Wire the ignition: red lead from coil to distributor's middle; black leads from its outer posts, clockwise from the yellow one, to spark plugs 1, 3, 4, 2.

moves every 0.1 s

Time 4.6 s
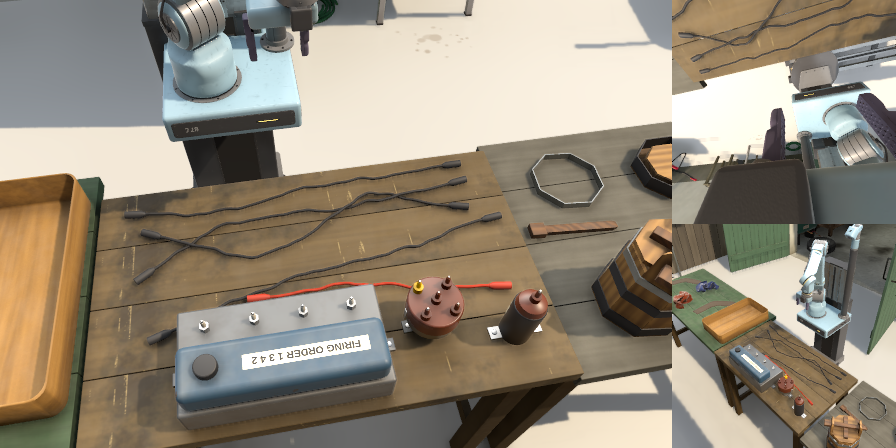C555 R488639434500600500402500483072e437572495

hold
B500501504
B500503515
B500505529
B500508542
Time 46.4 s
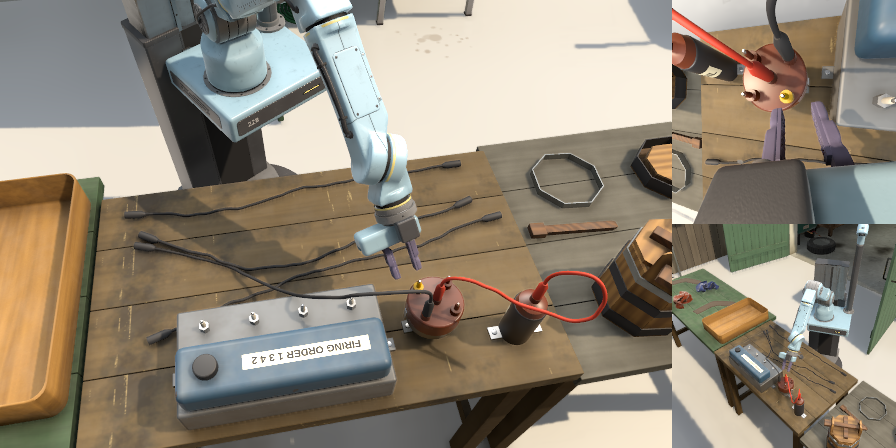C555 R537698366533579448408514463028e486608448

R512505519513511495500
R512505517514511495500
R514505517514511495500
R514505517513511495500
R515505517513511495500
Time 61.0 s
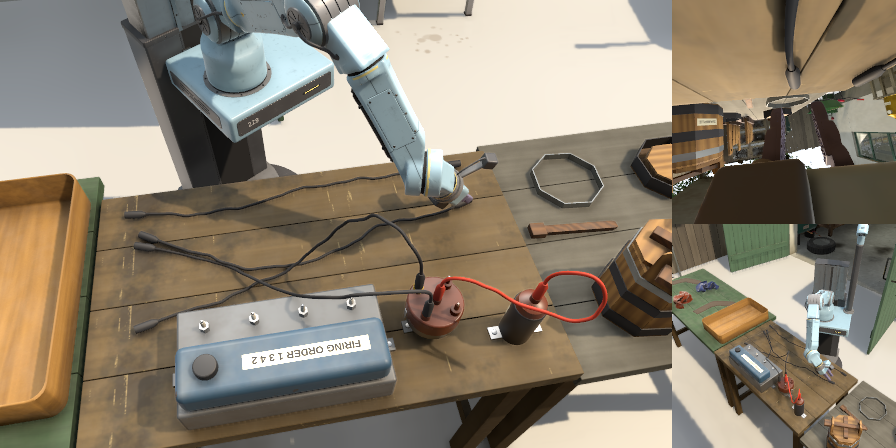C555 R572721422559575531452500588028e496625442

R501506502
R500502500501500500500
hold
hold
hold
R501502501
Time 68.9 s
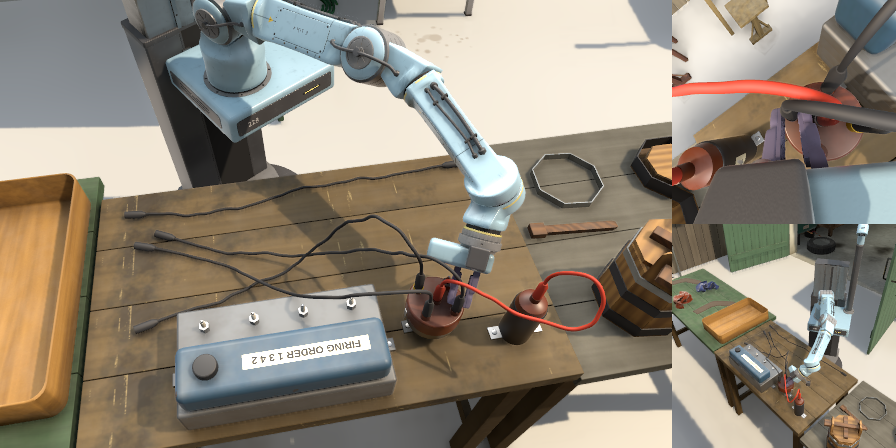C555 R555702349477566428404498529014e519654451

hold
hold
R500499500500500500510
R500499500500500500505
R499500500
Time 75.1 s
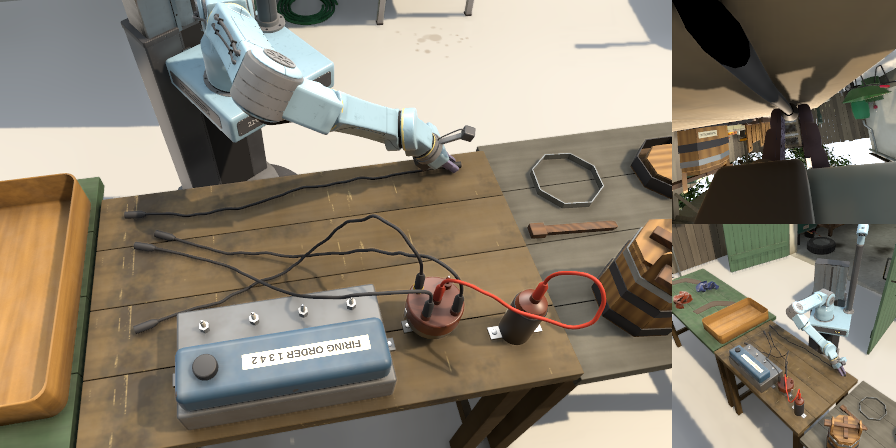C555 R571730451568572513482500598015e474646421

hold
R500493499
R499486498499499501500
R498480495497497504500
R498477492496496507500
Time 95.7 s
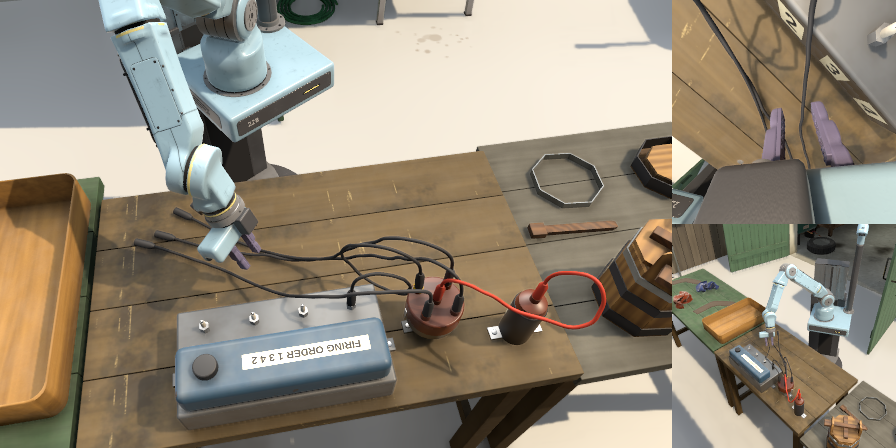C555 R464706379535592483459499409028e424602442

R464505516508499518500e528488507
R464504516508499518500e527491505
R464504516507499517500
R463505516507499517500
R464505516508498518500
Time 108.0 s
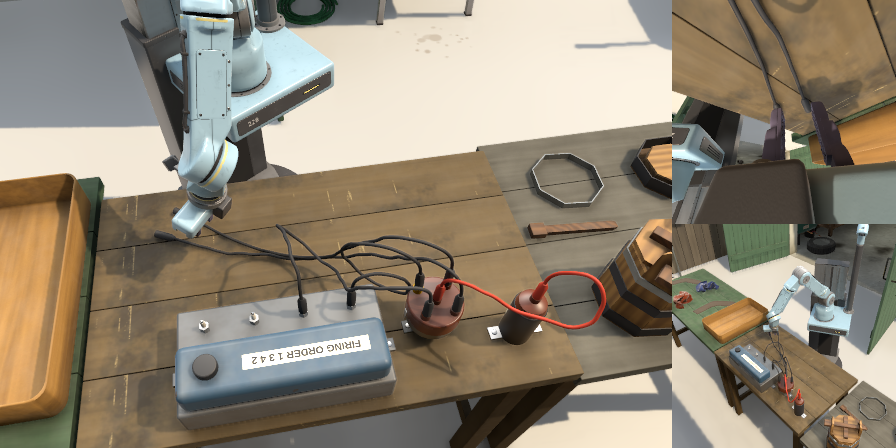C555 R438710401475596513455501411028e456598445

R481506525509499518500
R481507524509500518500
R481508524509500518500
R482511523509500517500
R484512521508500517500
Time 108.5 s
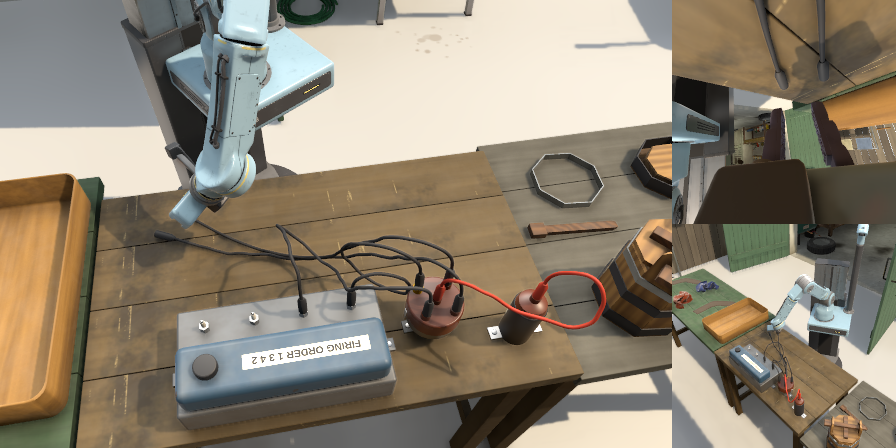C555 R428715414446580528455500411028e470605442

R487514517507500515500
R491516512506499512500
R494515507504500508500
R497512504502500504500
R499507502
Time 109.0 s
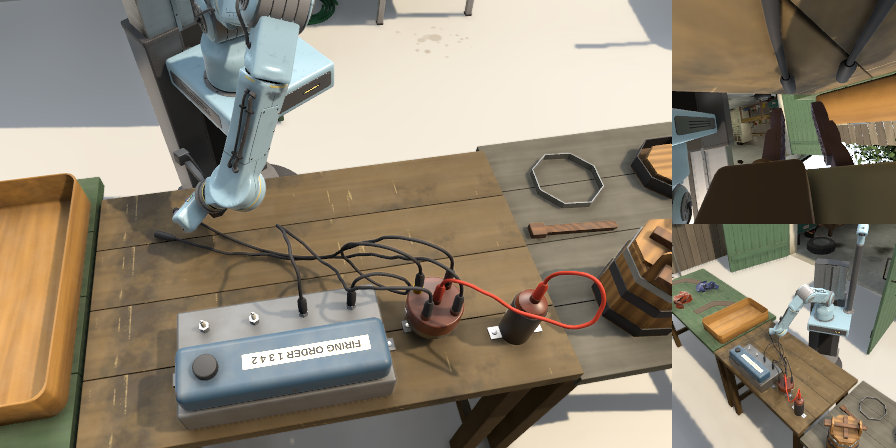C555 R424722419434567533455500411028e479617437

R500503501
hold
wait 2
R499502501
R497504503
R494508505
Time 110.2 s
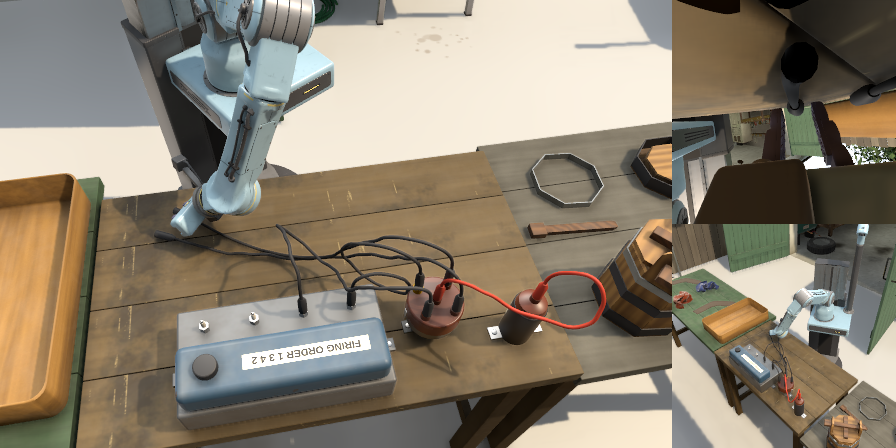C555 R421729421434568533455500411028e479623433

hold
hold
R501500500500499500472
hold
R500500500
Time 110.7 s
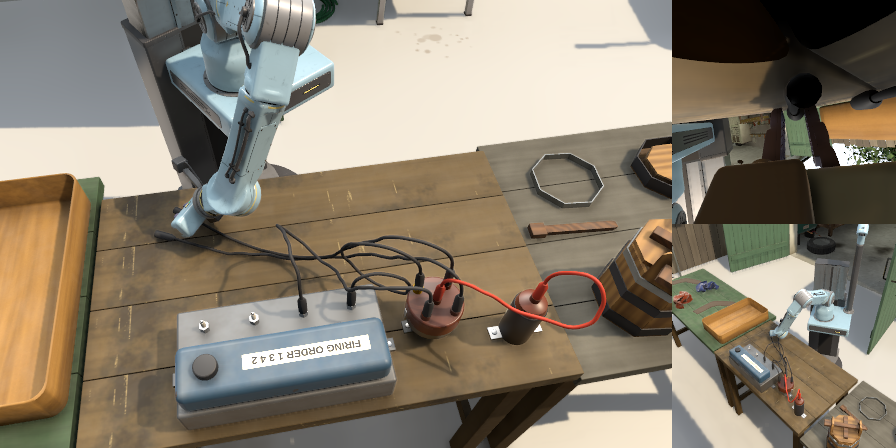C555 R421730421434568533456500410015e480624433

hold
hold
hold
hold
hold
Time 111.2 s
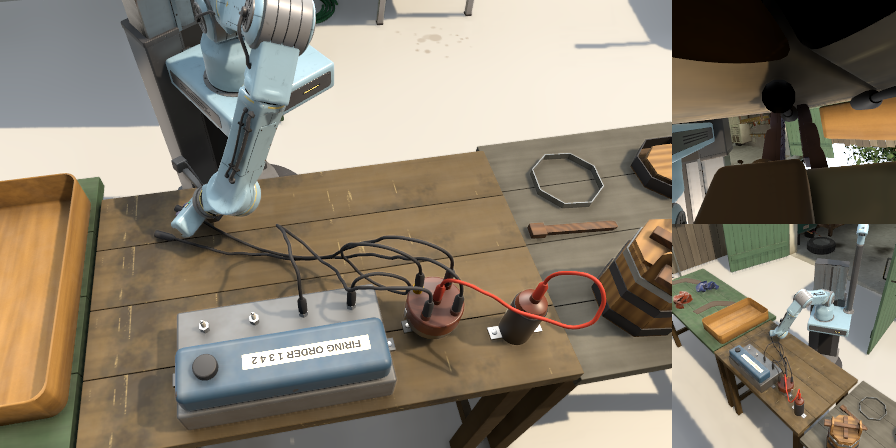C555 R421730421434568533456500410014e480624433

R500493499
R501485497499500498500
R504476490497500494500
R506470482495500490500
R508470475494500486500
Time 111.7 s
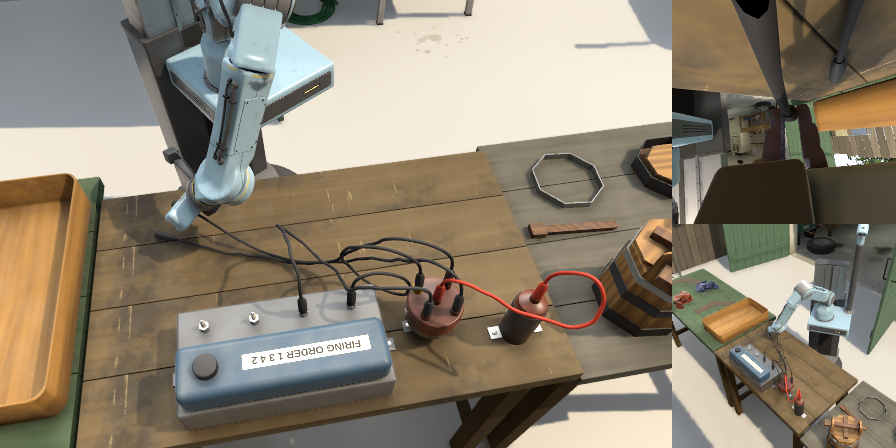C555 R423719416442576529456500410014e474613438

R509475471492500484500
R510479468492501483500
R511479467492500483500
R511480466491500483500
R512482466491500483500
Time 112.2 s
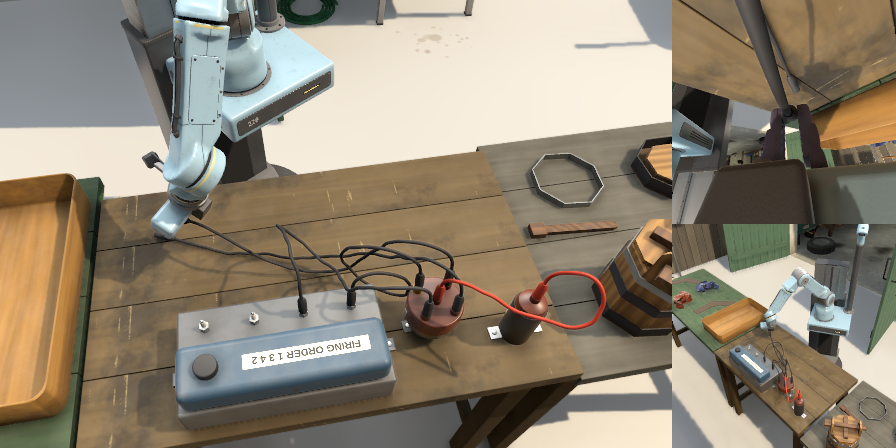C555 R429707398469594515456500410014e456600444

R511483465491500482500
R511483465491500482500
R512482465491500482500
R513483465492500483500
R513483465492500483500
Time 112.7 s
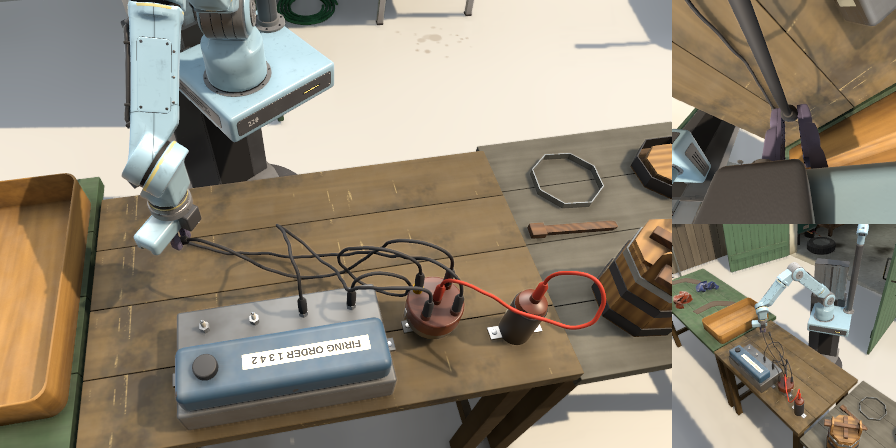C555 R436698379501600500457500410014e440598444

R513483464491500482500
R514483464491500482500
R515485465492500483500
R518486466491500483500
R522488469491500482500
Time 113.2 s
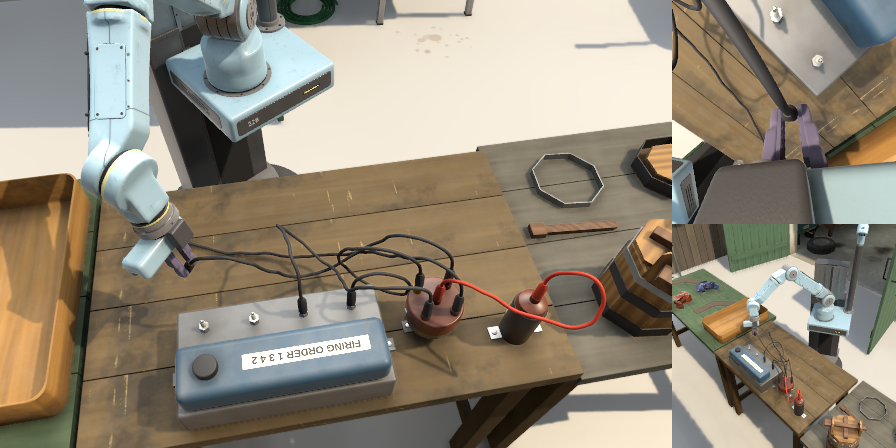C555 R444689360532593484457499410014e428602441

R530496479492500482500
R537506487492500482500
R541509488491501483500e489514491
R539510485492501484500e489519488
R532517487494500487500e488523485
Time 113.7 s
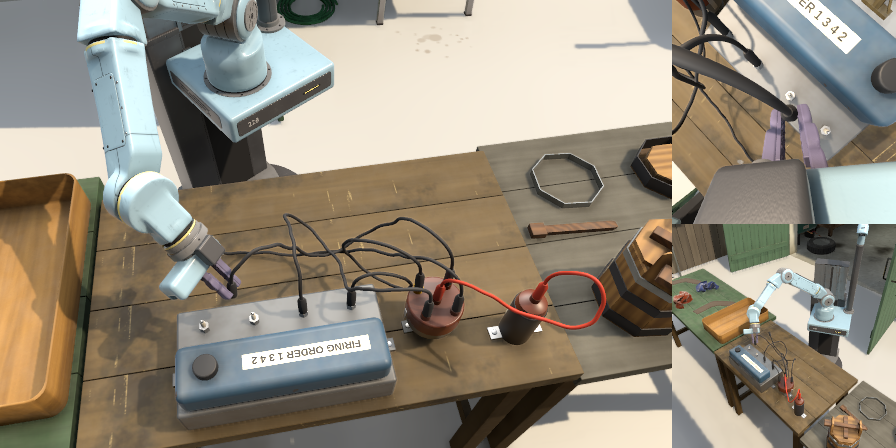C555 R464691351559575471457499410014e421610436

R521524491496500491500
R512523496498500495500
R506517499
R502508500
hold
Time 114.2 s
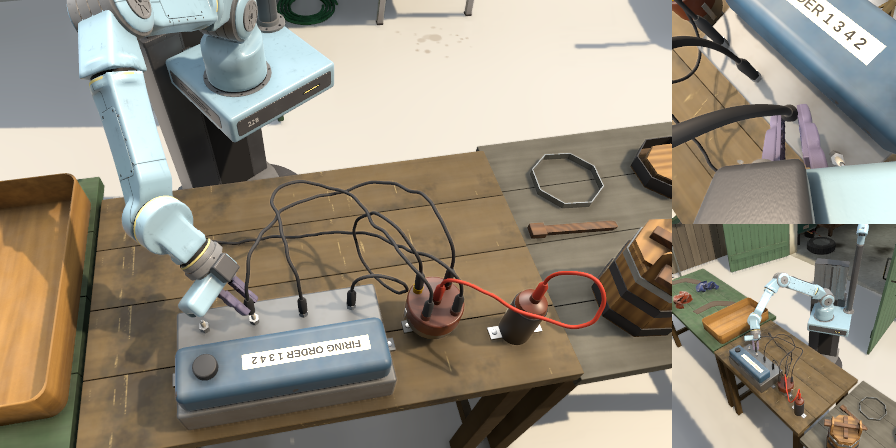C555 R468699349564571469457499410014e417618431

hold
hold
hold
hold
hold
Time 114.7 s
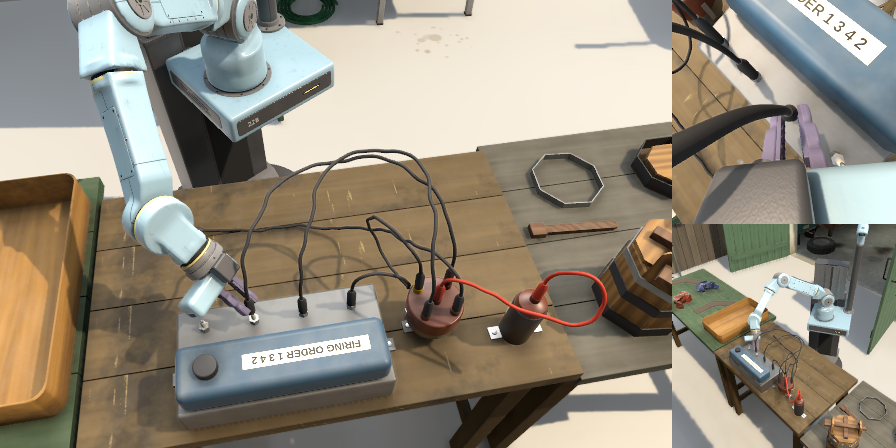C555 R468699349563571469457499410014e417618431

hold
hold
R500501500499500498500
R501503500
R500506500499500498500
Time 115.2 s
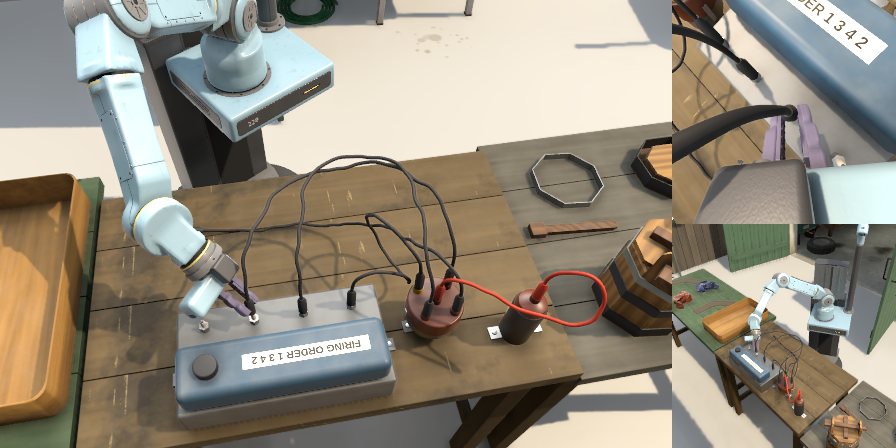C555 R469700349565569468457499410014e416619431

R501508500
R500510500
R500511500
R500511500
R500513500
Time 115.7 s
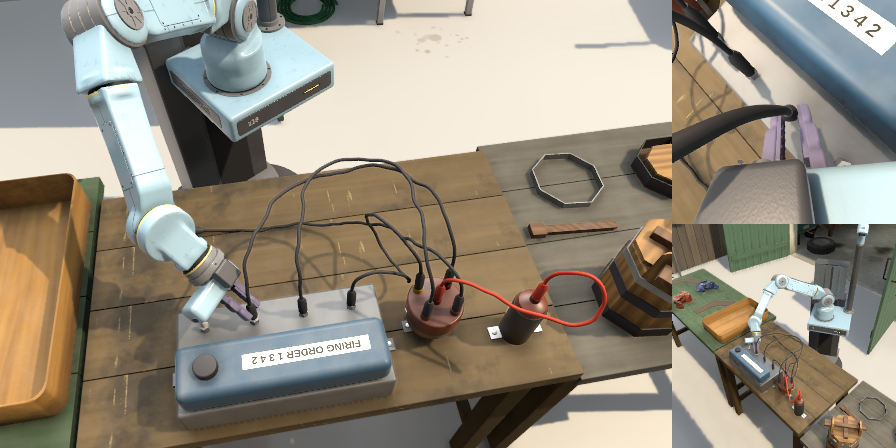C555 R469705349566568468457499410014e414623429

R500514500
R500515500
R500516500
R500516500
hold
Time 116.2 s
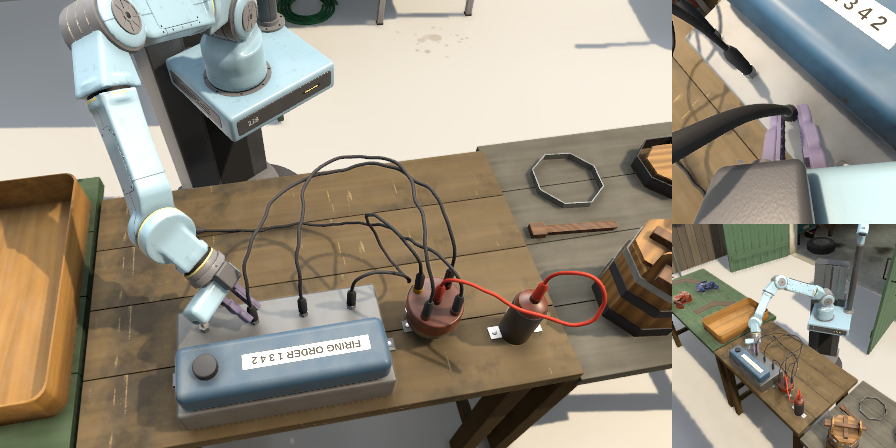C555 R469706349566567467457498410014e412625429

hold
R500511500
R500509500
R500505500501500500500
R500502500
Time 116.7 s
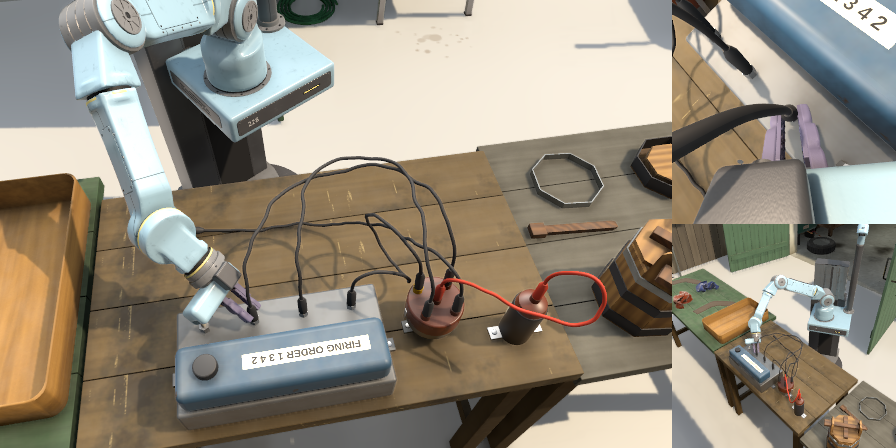C555 R469706349566567467457498410014e412625429

R500500500500500500500
R500499500
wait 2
R500499500500500500514
R500500500
hold
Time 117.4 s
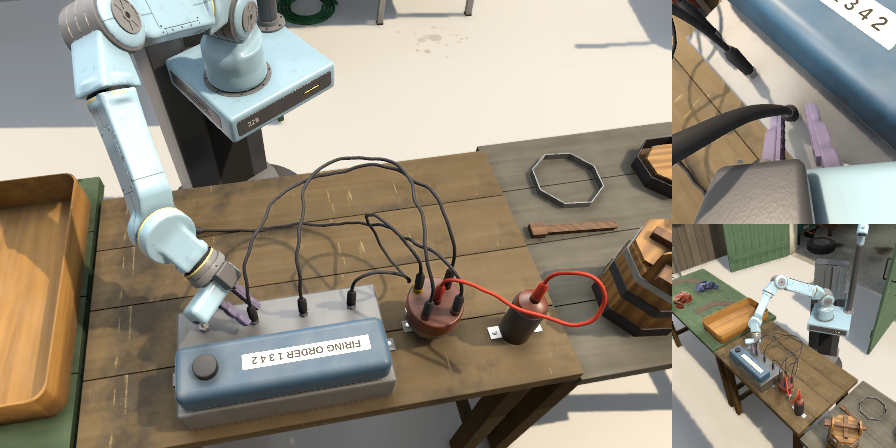C555 R469706349566567467457498410027e412624429

R499500500
R495498503
R489495506500500501500
R478492512501499506500
R470492517502498511500
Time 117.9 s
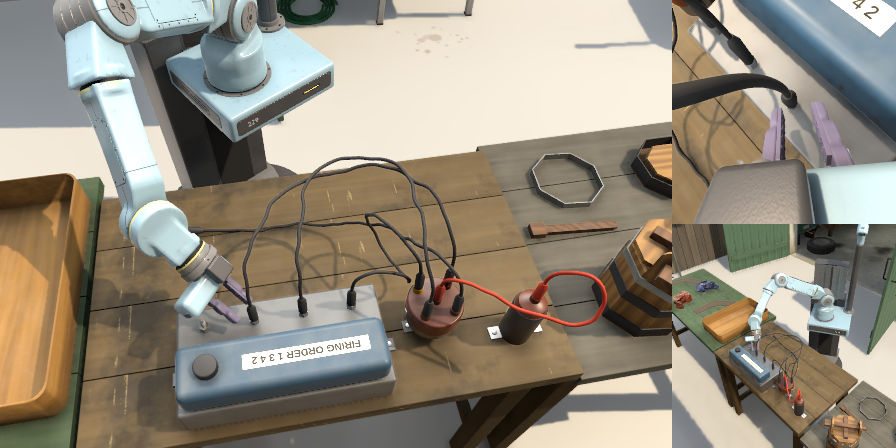C555 R464704352564570468458497409028e411620432

R470495518503497514500
R473499517504496516500
R478502518505496517500
R482503520504496518500
R485504522504496518500
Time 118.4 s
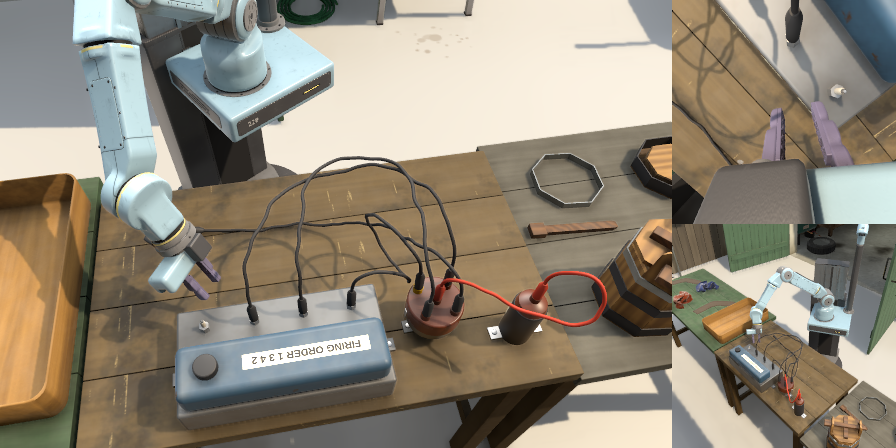C555 R450703362542588477465492407028e420608438

R487505523504496518500
R488505523504496518500
R490506523504496518500
R490506524504496518500
R491506525504496518500
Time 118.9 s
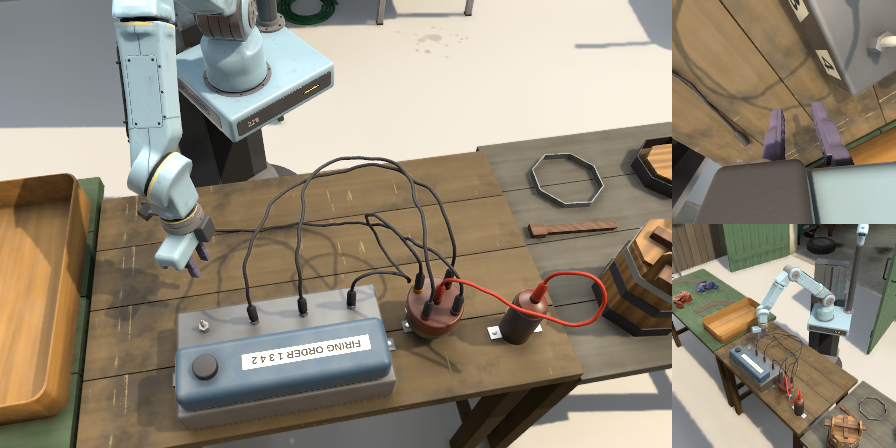C555 R443706375512598485475489404028e436600442

R492506525504497518500
R492506524504496518500
R492506524504496518500
R492506524504496518500
R493506524504496518500
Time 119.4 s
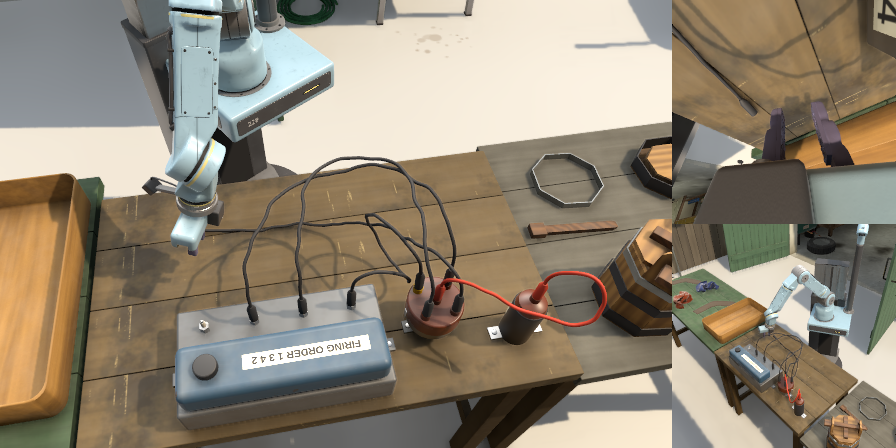C555 R438709388481598492486489402028e455597446

R493506524504496518500
R493507524504496518500e547511505
R493508523504496518500
R493509523504496518500
R493510522504497518500
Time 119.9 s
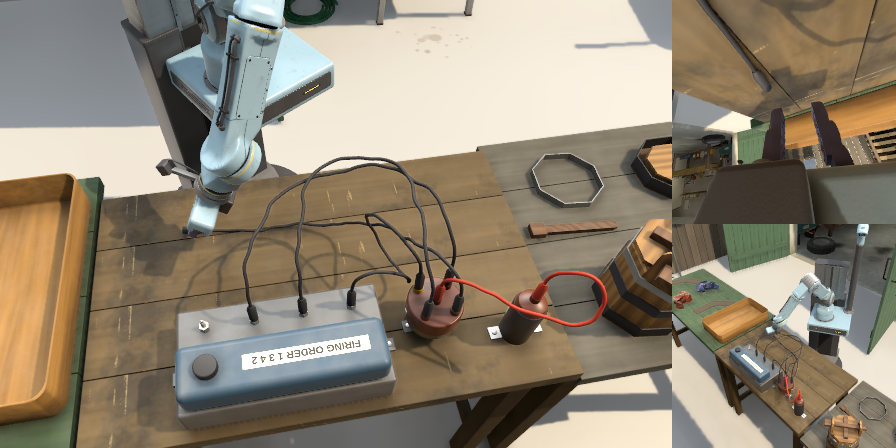C555 R434713401450587496496493400028e478603448

R494512520504497518500
R495513518504496517500
R495513514503497515500
R496514510503498512500
R498514506502498508500
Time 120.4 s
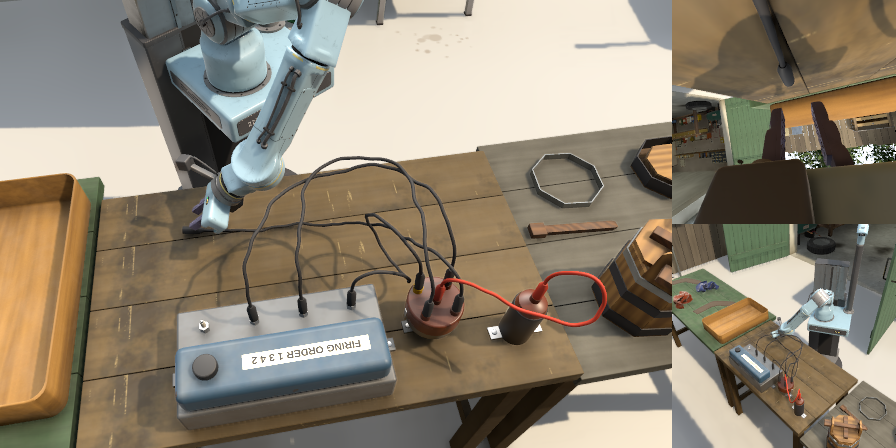C555 R431719410428569498502499400028e501620449

R499512504501499504500
hold
R500502500
hold
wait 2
R499502500
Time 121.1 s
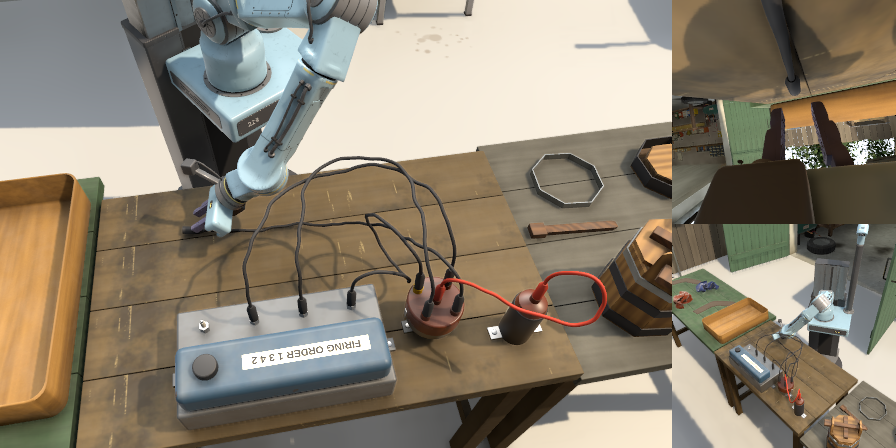C555 R430722411425566498503500400028e504625448

R497505499500499501500
R494509499
R492511499500499500500
R492513499
R495512499
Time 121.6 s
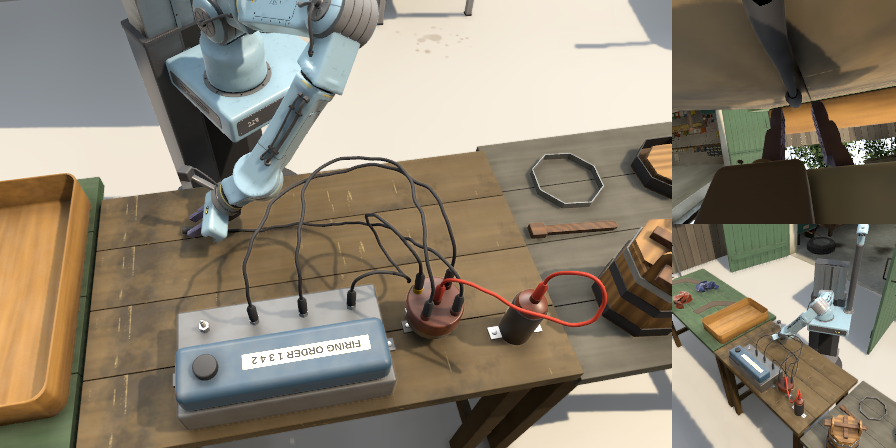C555 R427727410425566497505500400028e504630445

R497509500
R498505500
R499503500
hold
hold
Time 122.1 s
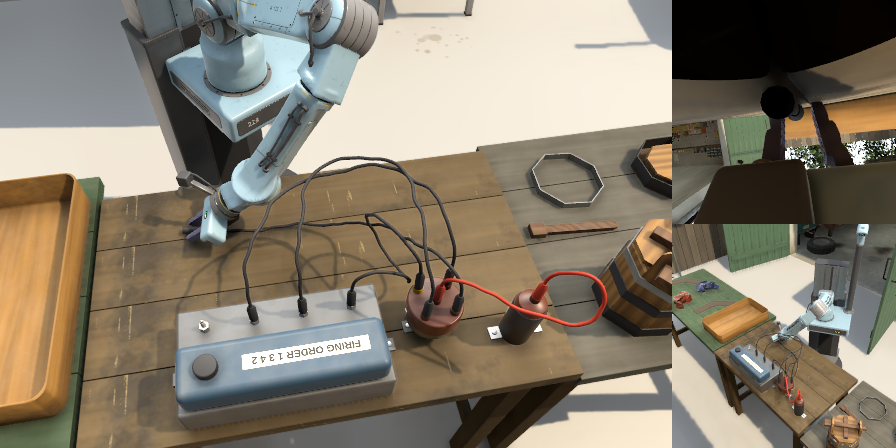C555 R426730410425566497505500400028e504633444

R500499500500500500472
hold
R500500500
hold
hold
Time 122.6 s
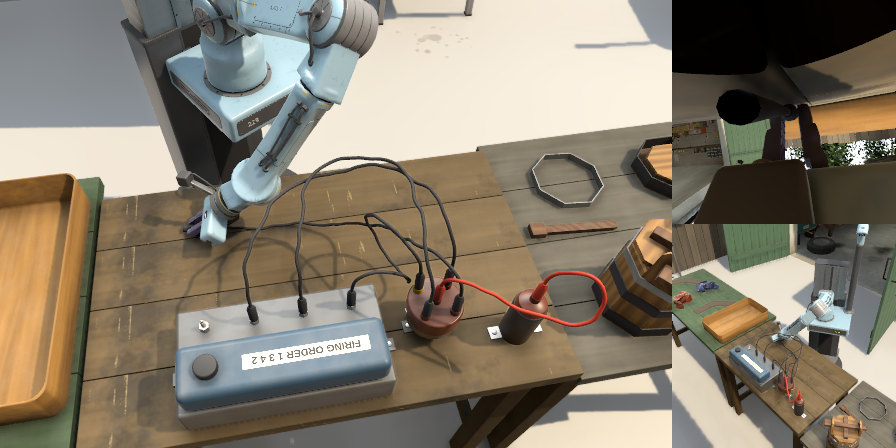C555 R426730410425566497505500400014e504633444

hold
hold
hold
R500494499
R500486498500500499500
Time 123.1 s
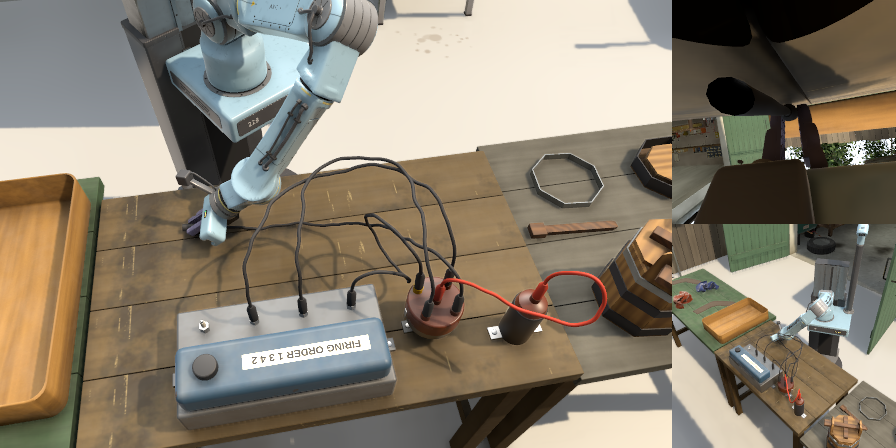C555 R426728410425566497505500400014e504632444

R501477495499501494500
R501471491497503489500
R501470487497504485500
R502473485497504483500
R502475483497504483500
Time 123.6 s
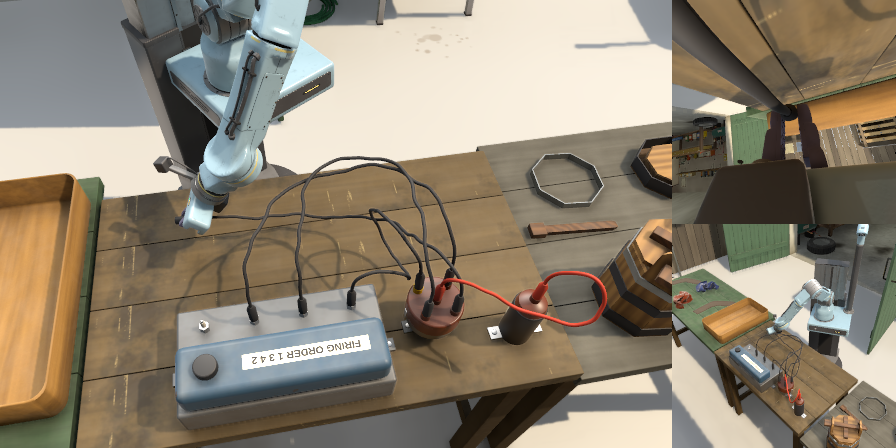C555 R427714404443582497498495400014e484609447

R501477481497504483500
R502477479496505482500
R502478478496505482500
R502479477497504483500
R502481476497504483500
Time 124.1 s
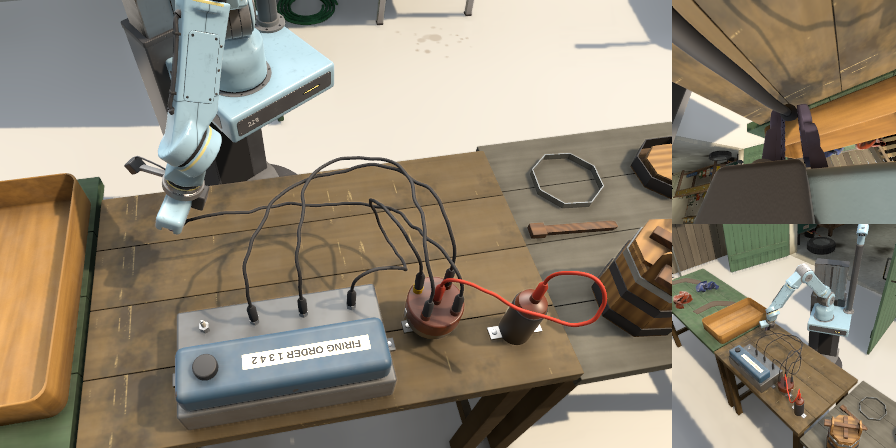C555 R428702392471596495488491401014e457595450

R502481475496504482500
R502483474496504482500
R502486472497504482500
R502489470497504482500
R501491470496505483500
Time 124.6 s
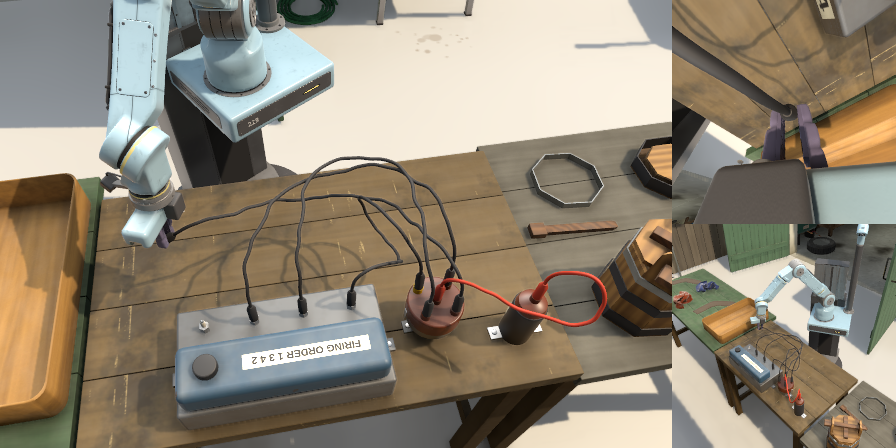C555 R429693377503599489478490403014e438594448

R502493470496505483500
R503495469497504482500
R503496468497504482500
R505497468497504483500
R509498469496504483500e482521484
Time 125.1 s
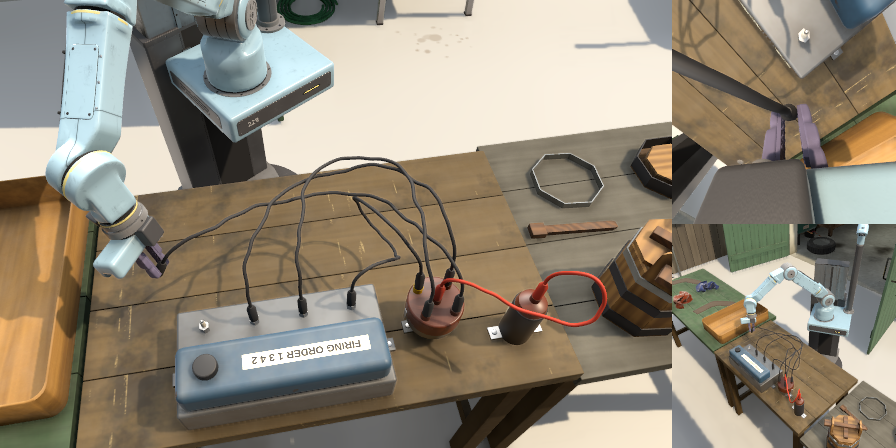C555 R432690360533593482467494406014e424603441

R514499470496505482500
R520499474497505482500
R525503479497504483500
R528507484496504484500
R524516488497504486500
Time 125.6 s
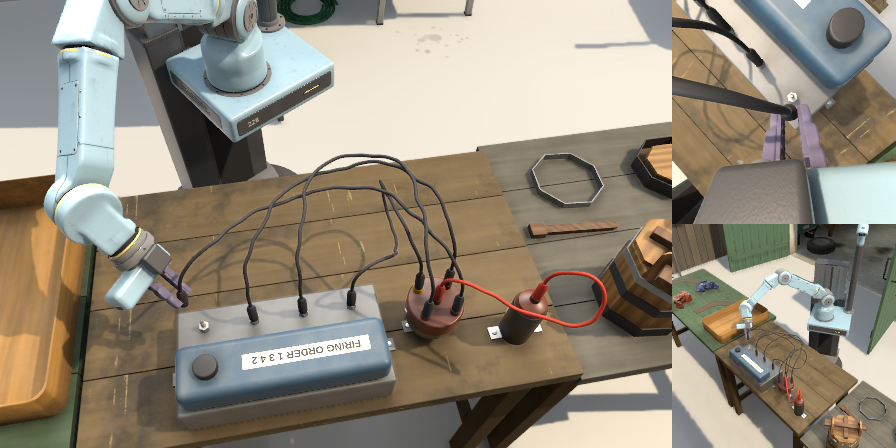C555 R444692348559576473459499409014e417614434

R518523492498502490500
R510522496499501495500
R504515499500501498500
R501506500
hold
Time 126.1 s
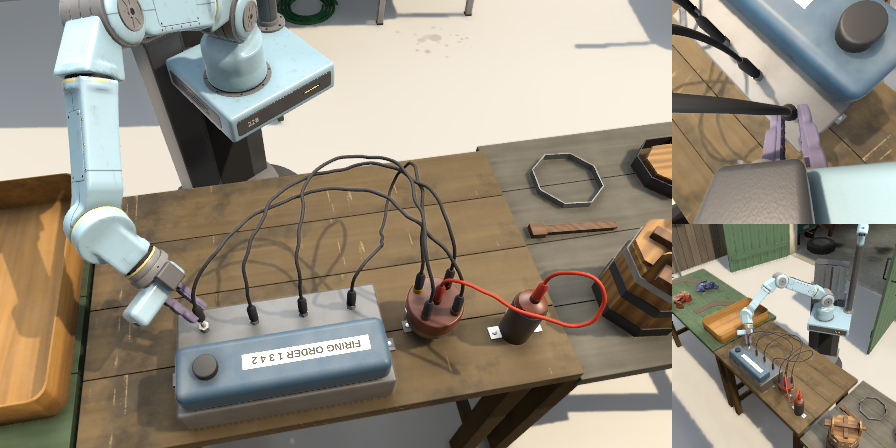C555 R448700346563572471457501410014e413621431

hold
hold
hold
hold
hold
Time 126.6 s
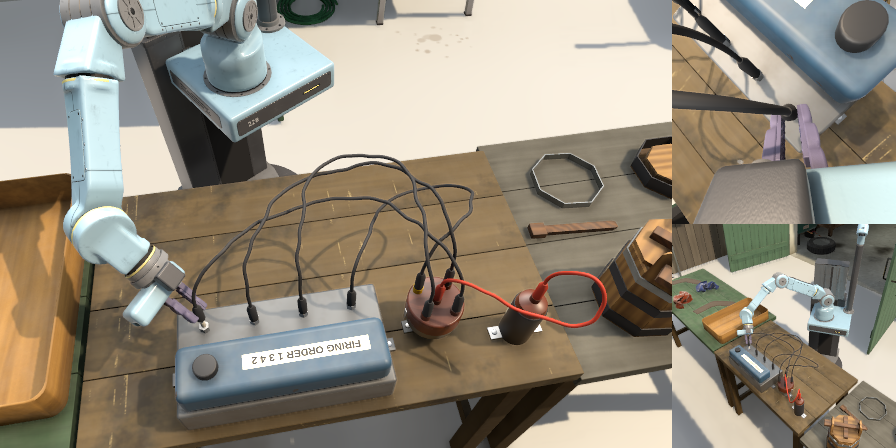C555 R448700346563572471457501410014e414621431

hold
hold
R500502499500500499500
R500504499499500498500
R500508499499500498500
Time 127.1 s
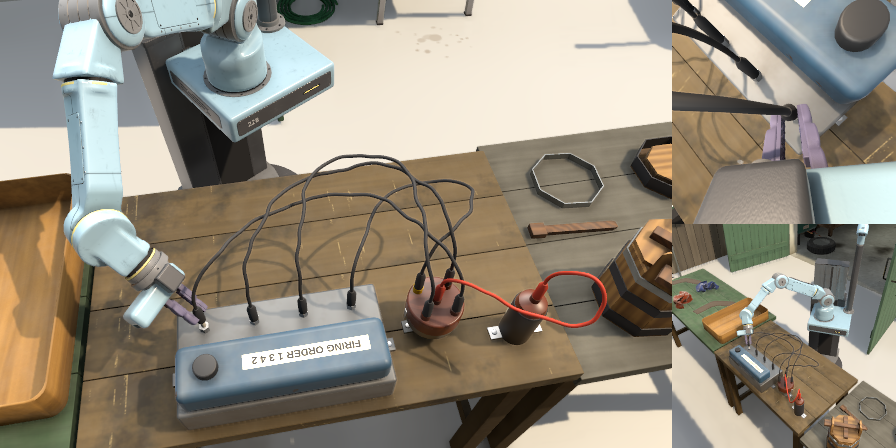C555 R448701346565570471457502410014e413622430

R500511500
R500513500
R500513500
R500515500
R500514500
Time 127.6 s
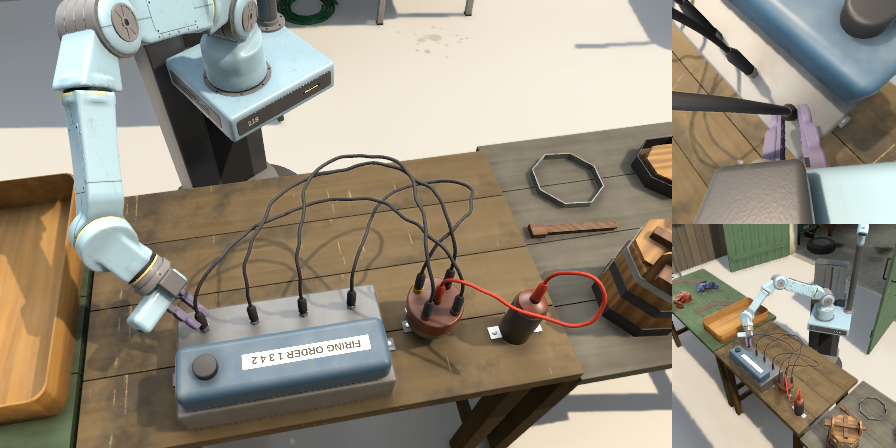C555 R448705346566569469457501410014e411625429

R500516500
R500515500
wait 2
R500511500
R500509500
R500506500501500500500
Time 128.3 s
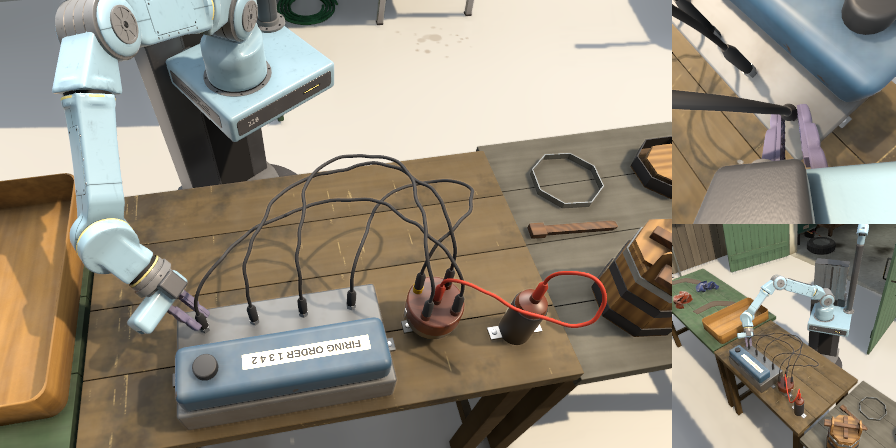C555 R448706346566569470457501410014e410626429

R500502500500500500500
R500500500
R500499500500500500500
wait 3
R500499500500500500516
R500500500
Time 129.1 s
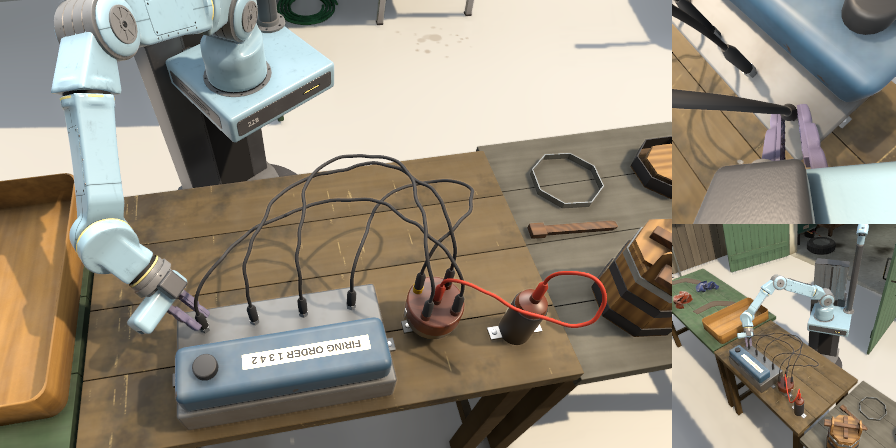C555 R448706346566569469457501410015e410625429

hold
hold
R496498502
R490494506
R479487511
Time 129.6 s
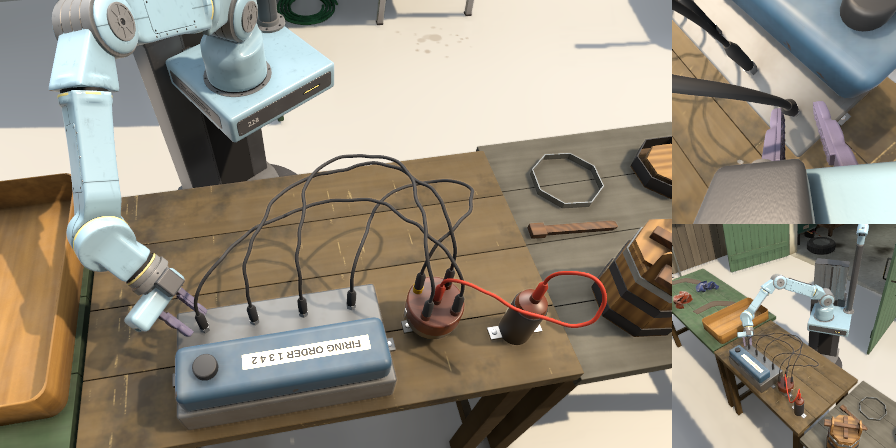C555 R446705347566569469457501410030e409624430

R471480515
R466476516
R465476517
R468478515
R474481512e493488513
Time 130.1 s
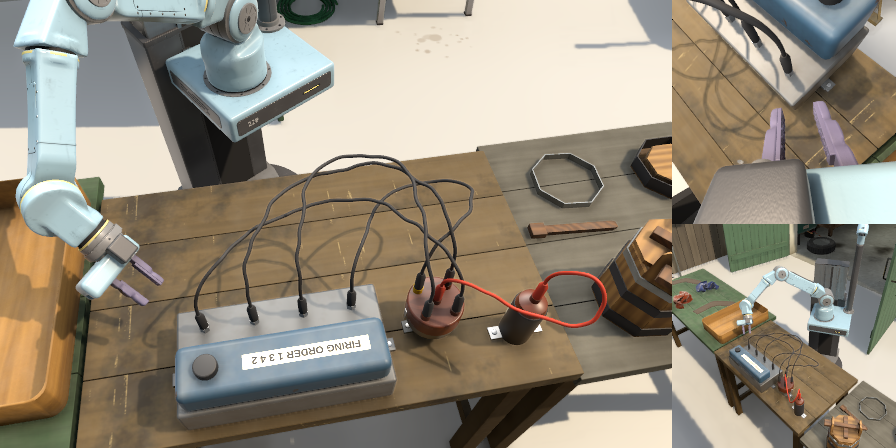C555 R428693355566569469457500410030e401615440

R482488508e497492508
R490493505
R495497502
hold
R500501500
